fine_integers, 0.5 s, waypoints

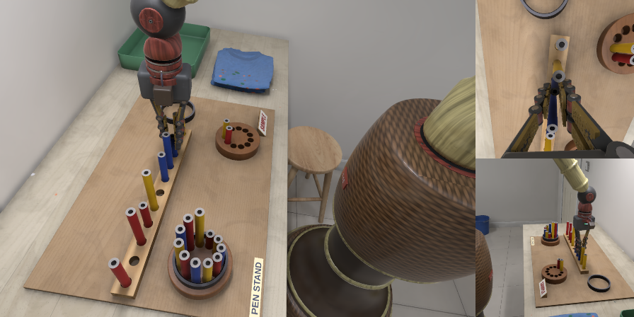R 639 88 90, 0 0 -100, -97 -25 0, 14. Camera 435 506 553, 7 -65 -75, -97 -23 10
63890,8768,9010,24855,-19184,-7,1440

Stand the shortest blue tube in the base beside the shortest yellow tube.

63455,8706,11799,24854,-19183,-12,1011
